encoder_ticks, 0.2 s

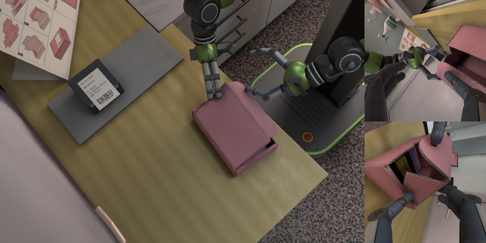R joints 3 -6 96 24 -75 -65, 515 -87 991, 50 78 -37, 17 33 93, 47, tips 0 -32 145, 12 31 146, -12 33 146. L joints -37 -26 108 -36 -28 -29, 407 -49 1036, 53 -82 -20, 65 55 -53, 79, tips 0 48 145, 12 -48 147, -12 -48 147. Torso joints 816. Base. Camera 773 222 1996, -13 -29 -95, -76 65 -9
2082,1975,3136,2327,1198,1306,47,0,-32,145,12,31,146,-12,33,146,1624,1757,3273,1637,1731,1713,79,0,48,145,12,-48,147,-12,-48,147,816,0,0,2048

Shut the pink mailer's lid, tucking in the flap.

2082,1982,3122,2319,1199,1261,71,0,-56,145,12,33,146,-12,33,146,1643,1788,3216,1635,1762,1711,80,0,49,145,12,-48,147,-12,-48,147,815,0,0,2048
